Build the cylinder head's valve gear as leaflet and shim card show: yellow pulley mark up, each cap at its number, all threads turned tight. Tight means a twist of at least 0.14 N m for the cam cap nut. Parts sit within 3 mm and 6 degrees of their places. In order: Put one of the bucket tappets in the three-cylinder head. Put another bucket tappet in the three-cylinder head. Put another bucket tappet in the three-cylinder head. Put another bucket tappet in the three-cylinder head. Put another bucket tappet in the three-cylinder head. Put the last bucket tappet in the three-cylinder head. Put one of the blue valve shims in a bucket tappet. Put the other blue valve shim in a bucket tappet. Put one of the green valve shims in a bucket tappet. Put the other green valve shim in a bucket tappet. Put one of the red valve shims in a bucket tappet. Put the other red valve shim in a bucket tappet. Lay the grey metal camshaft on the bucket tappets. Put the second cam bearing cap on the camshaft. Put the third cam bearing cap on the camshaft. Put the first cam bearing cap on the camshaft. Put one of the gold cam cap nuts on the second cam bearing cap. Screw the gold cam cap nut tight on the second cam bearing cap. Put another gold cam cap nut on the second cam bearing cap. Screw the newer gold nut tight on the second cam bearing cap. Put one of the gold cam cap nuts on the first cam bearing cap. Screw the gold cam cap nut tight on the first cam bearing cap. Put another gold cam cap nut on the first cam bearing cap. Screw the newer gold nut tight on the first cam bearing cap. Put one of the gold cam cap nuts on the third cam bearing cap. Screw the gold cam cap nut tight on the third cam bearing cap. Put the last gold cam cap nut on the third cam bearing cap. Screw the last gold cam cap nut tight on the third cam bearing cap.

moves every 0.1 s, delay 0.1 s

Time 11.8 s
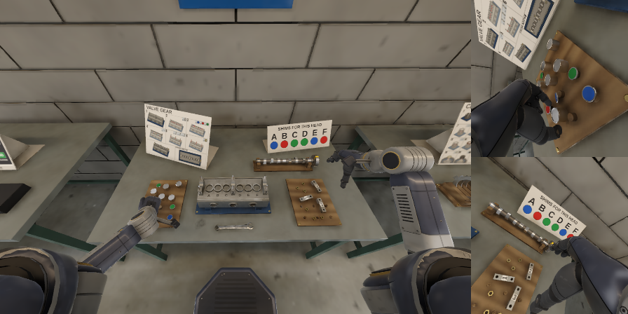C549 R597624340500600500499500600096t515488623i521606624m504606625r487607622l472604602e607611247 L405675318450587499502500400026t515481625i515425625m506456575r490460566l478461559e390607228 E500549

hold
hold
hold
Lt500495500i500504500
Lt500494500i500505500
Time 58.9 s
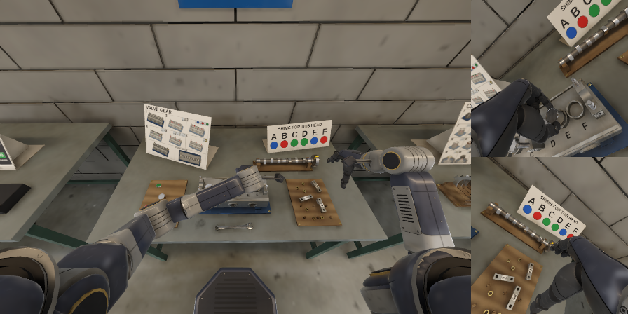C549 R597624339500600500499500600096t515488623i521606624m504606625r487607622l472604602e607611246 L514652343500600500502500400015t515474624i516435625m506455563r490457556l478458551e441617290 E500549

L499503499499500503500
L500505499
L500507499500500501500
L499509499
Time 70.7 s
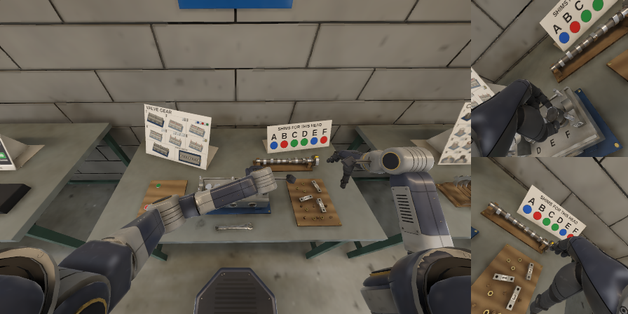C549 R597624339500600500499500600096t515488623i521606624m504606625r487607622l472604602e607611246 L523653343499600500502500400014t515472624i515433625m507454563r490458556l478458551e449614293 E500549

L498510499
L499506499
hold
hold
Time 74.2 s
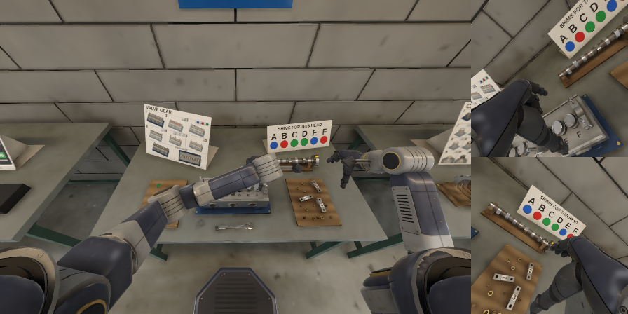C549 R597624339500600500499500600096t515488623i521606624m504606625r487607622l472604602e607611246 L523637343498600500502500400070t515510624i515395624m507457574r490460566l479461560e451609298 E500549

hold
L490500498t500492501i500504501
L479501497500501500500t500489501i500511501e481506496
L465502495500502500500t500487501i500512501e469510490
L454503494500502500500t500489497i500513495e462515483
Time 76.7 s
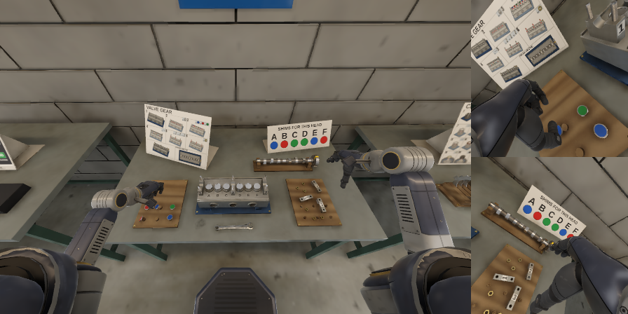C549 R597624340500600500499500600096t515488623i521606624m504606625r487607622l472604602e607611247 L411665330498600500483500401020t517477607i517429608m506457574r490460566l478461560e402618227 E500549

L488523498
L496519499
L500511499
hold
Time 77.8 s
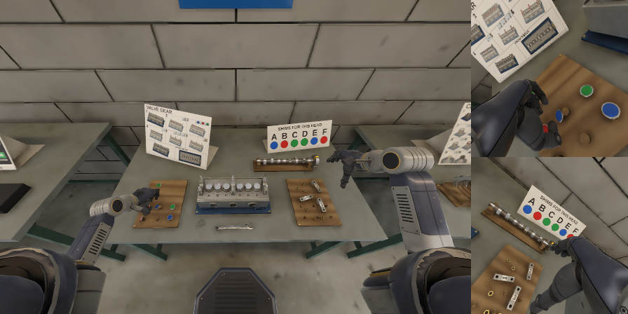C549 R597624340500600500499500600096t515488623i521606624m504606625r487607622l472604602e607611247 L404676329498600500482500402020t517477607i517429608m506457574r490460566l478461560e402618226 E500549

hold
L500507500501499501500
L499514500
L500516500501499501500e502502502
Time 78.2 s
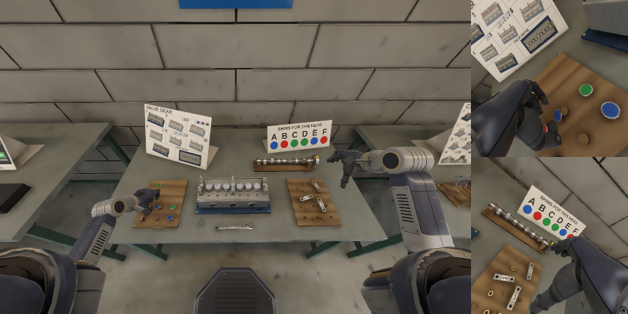C549 R597624340500600500499500600096t515488623i521606624m504606625r487607622l472604602e607611247 L404678329498600501483500401020t517477607i517429608m506457574r490460566l478461560e403619226 E500549

L500514499e501501502
L499509499e501501501
Le501501501
hold
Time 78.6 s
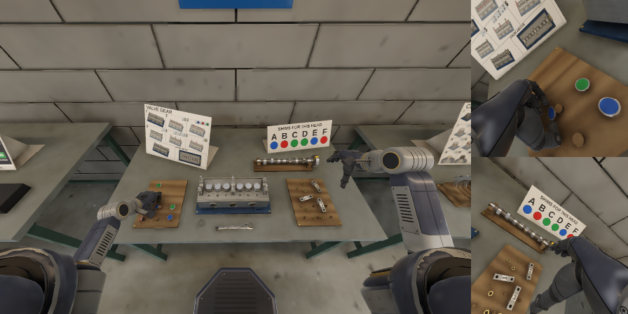C549 R597624340500600500499500600096t515488623i521606624m504606625r487607622l472604602e607611246 L404683329497600501484500401020t517477607i517429608m506457574r490460566l478461560e404619227 E500549

hold
Lt500495500i500505500
hold
Li500505500
Li500505500
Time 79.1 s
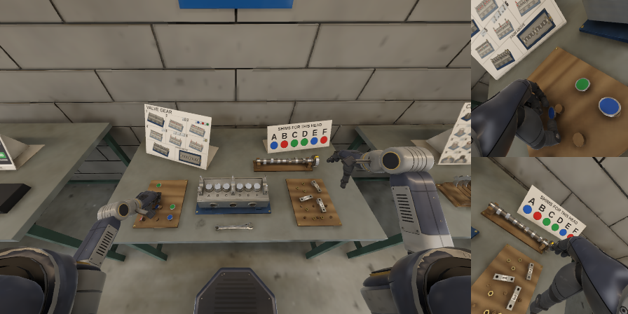C549 R597624340500600500499500600096t515488623i521606624m504606625r487607622l472604602e607611247 L404683329497600501484501401014t517473607i517433608m506457574r490460566l478461560e404619227 E500549

Lt500499500i500505500
Lt501498500i501505500
Lt501497500i501505500
Lt500500499i500501499
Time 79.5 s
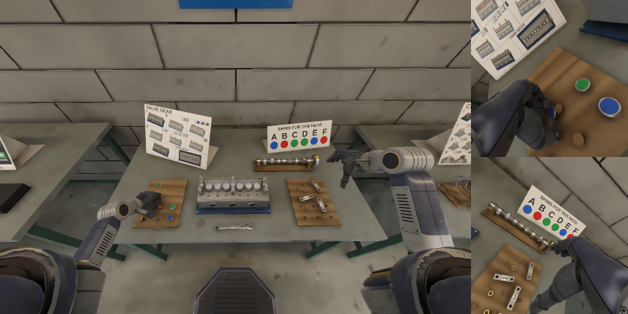C549 R597624340500600500499500600096t515488623i521606624m504606625r487607622l472604602e607611247 L404683329497600501484501401010t517472607i518438608m506457574r490460566l478461560e404620227 E500549

Lt500497498i500503498m500500498r500499498l501500498
Lm500500497r500500497
L501497499t500496498i501504498m500500497r500500497l501500497
L501492499i501505498m500500497r500500497
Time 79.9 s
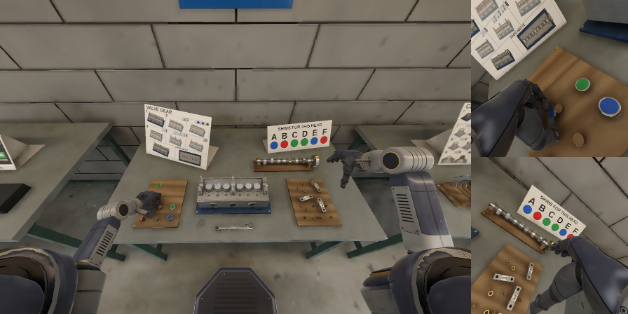C549 R597624340500600500499500600096t515488623i521606624m504606625r487607622l472604602e607611247 L404683329497600501484501401009t518471607i518437608m506457572r490460564l479461558e404619227 E500549

L500486499t500499499i501504498m500500497r500500497l500500498
L501481499m500500497l500499498
L509477501500500501500r500499498
L519474503500499504500
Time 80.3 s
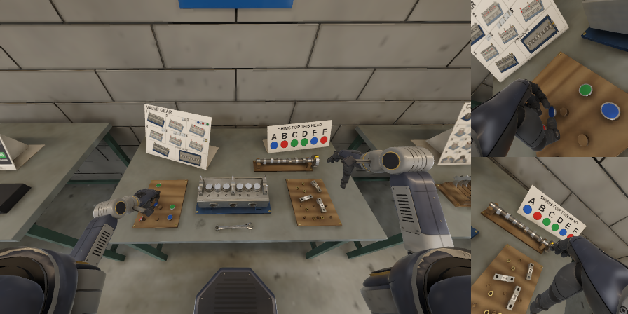C549 R597624340500600500499500600096t515488623i521606624m504606625r487607622l472604602e607611247 L404676329496600501484501401009t518471607i518437608m506457568r490460561l479460555e403619226 E500549

L529473505500498506500
L538472507500497508500
L542472508501496509500
L542472508501496509500
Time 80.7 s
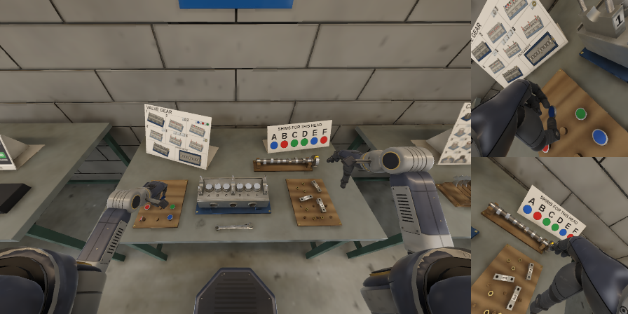C549 R597624340500600500499500600096t515488623i521606624m504606625r487607622l472604602e607611247 L418665332486599501487499401009t518471607i518437608m506457568r490459560l479460555e407622229 E500549

L542472508500497509500t500498499i501505498
L542472508500497509500t500497499m500499499r499499499l500500499
L541474507501497509500t500497499i500503500m500499498r499499498l500499498
L539476506501497509500t500496501i500503502m500500507r500501506l500501505e501497547
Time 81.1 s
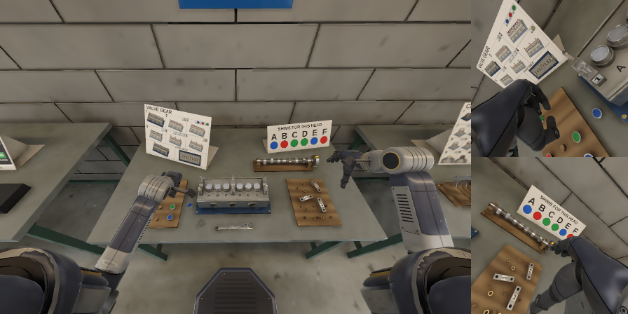C549 R597624340500600500499500600096t515488623i521606624m504606625r487607622l472604602e607611246 L436652336473596501493499400005t518468605i519442606m506456567r490459560l479460554e415628241 E500549

L538477507501497509500t500496501i500503502e498491554
L537478508501497509500i500504501e505488557
L526485505500498506500t500497500i501505500
L511494501t500497500
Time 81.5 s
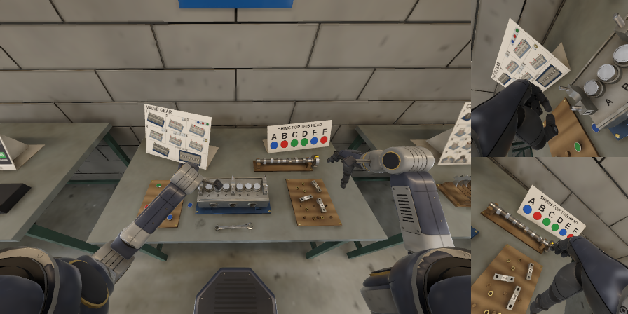C549 R597624339500600500499500600096t515488623i521606624m504606625r487607622l472604602e607611246 L452642339461592500498499400000t518464606i519446608m506457574r490460566l479461559e416625263 E500549

Lt500497500
Lt500496500i500501500
L498501498t500502500i499493500
L496506498500500497500t499511500i498485499
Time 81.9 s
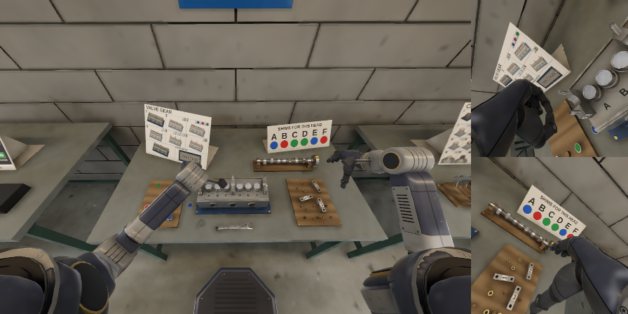C549 R597624339500600500499500600096t515488623i521606624m504606625r487607622l472604602e607611246 L453642340460592500498499400000t518461607i520448608m506456574r490460566l479461559e417624267 E500549

L494514496500499494500t499514499i498482499
L490524492500499490500t499513500i498487500
L486532490501499487500e508514450
L485534490501499486500e504508452
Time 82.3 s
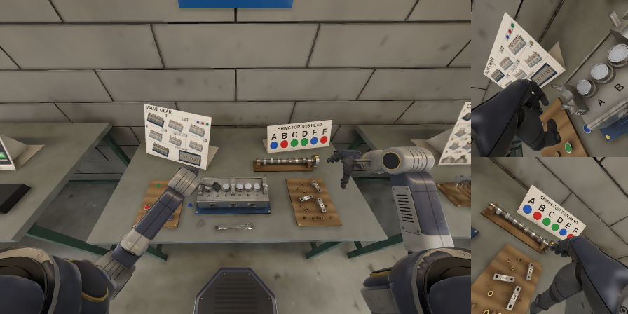C549 R597624339500600500499500600096t515488623i521606624m504606625r487607622l472604602e607611246 L450650337471596499500499400018t517476606i517429608m506456574r490460566l479461559e418627257 E500549

L485533491501499486500e491499463
L485534491501499486500e485494469
L486535491500499486500e481490474
L489532492500498489500e478487484
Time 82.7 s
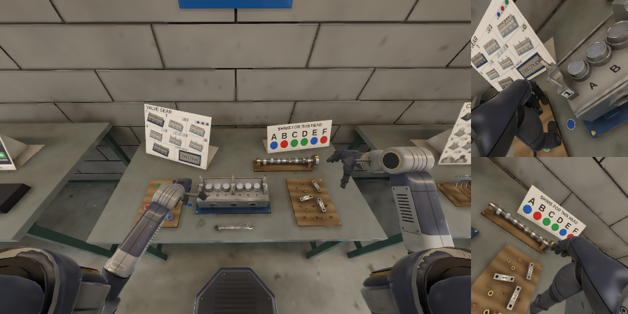C549 R597624340500600500499500600096t515488623i521606624m504606625r487607622l472604602e607611247 L445666334491600500501500400020t517477606i517429608m506456574r490460566l479461559e416628239 E500549

L492527494500499494500e479488495
L496523497500500497500e483490502
L498518499e490494504
L499512499e497498502
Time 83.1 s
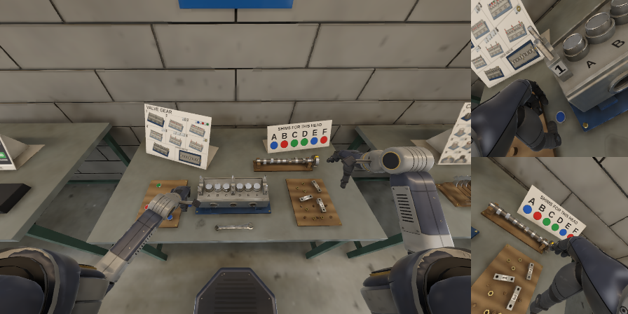C549 R597624340500600500499500600096t515488623i521606624m504606625r487607622l472604602e607611247 L442677332500600500502500400020t517477606i517429608m506456574r490460566l479461559e407623235 E500549

hold
hold
hold
hold
hold
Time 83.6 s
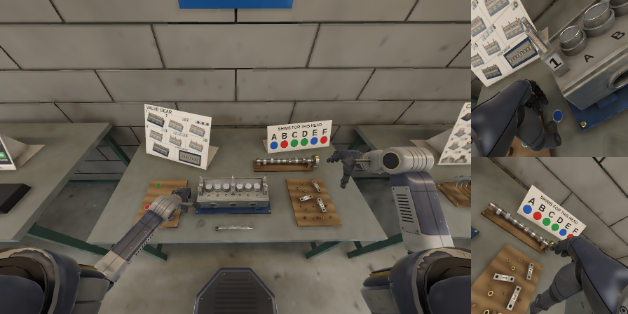C549 R597624340500600500499500600096t515488623i521606624m504606625r487607622l472604602e607611246 L442680332500600500502500400020t517477606i517429608m506456574r490460566l479461559e406623236 E500549

hold
L499500499
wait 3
L500507500
L500514500
L501516500
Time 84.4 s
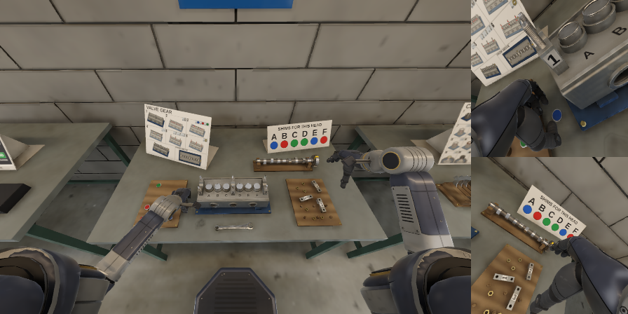C549 R597624340500600500499500600096t515488623i521606624m504606625r487607622l472604602e607611247 L442682332500600500502500400020t517477606i517429608m506456574r490460566l479461559e407623236 E500549

L500514500
L500509499
hold
hold
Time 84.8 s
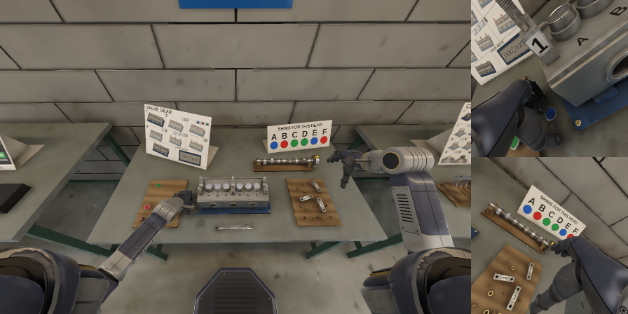C549 R597624340500600500499500600096t515488623i521606624m504606625r487607622l472604602e607611246 L442687333500600500502500400020t517477606i517429608m506456574r490460566l479461559e408624236 E500549

Lt501496500i501504500
Lt501495500i501505500
Li500505500
Li500505500
Lt500499500i500504501
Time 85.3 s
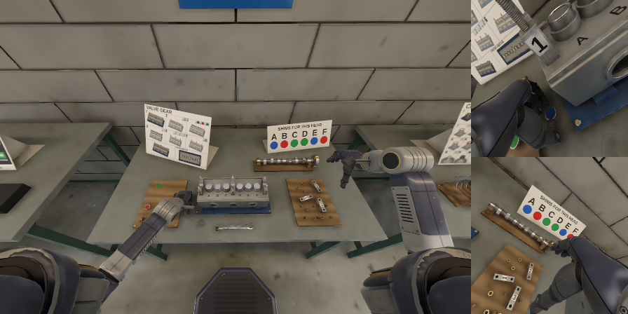C549 R597624340500600500499500600096t515488623i521606624m504606625r487607622l472604602e607611246 L442687332500600500502500400014t517473606i518433607m506456574r490460566l479461559e408624236 E500549

Lt500498500i501504501
Lt500497500i501505500
Lt500500499i500501500
Lt500498498i500502498m500500499r500500499l500500499
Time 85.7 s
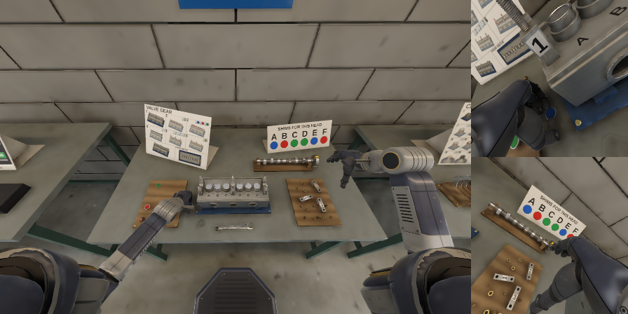C549 R597624340500600500499500600096t515488623i521606624m504606625r487607622l472604602e607611247 L442687333500600500502500400010t517472607i518437608m506456574r490460566l479461559e408624236 E500549

Lt500497498i500504498m500500497r500500497l501500497
L500499499
L500494499t501496499m500500497r500500497l501499497
L500488500t500497498m500500497r500500497
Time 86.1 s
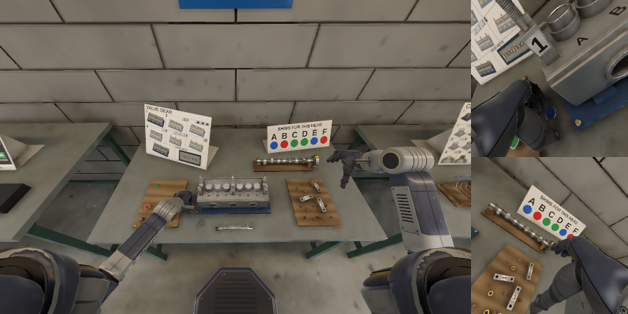C549 R597624340500600500499500600096t515488623i521606624m504606625r487607622l472604602e607611247 L442687332500600500502500400010t517471607i518437608m506456572r490460563l479461557e408624236 E500549

L500481500i501505498m500500497l500500498
L501475499m500500497r500500497l500500498
L505466500
L509457501m500500497r500499498l500499498
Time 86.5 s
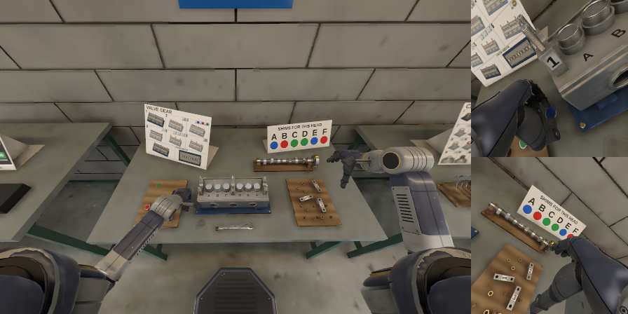C549 R597624340500600500499500600096t515488623i521606624m504606625r487607622l472604602e607611246 L443679332500600500502500400010t518471607i518436608m506456568r490460560l479460554e407623236 E500549

L512452501
L514449501
L516449501m500499499r499499499
L515452501
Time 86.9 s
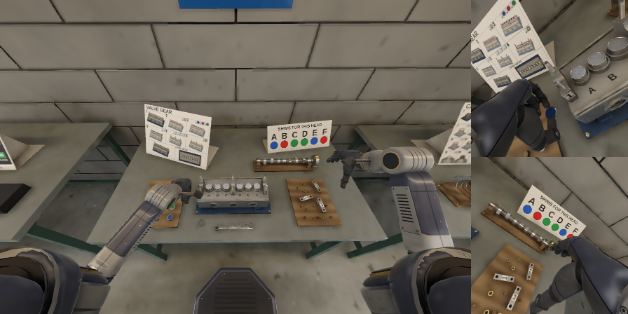C549 R597624340500600500499500600096t515488623i521606624m504606625r487607622l472604602e607611246 L448659333500600500502500400010t518471607i518436608m506456565r490459558l479459553e407623241 E500549

L514461501
L515471501
L521482502e502495530
L529491504e506496532
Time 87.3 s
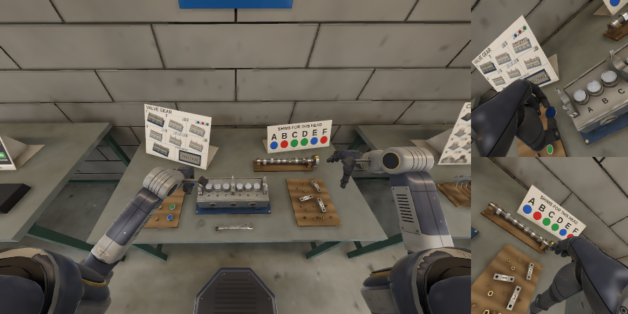C549 R597624339500600500499500600096t515488623i521606624m504606625r487607622l472604602e607611246 L455641334500600500502500400010t518471607i518436608m506455565r490458558l478459552e408623253 E500549

L540496506e514497537
L548499506e521496541
L552500506e525493542
L554501506e529492541
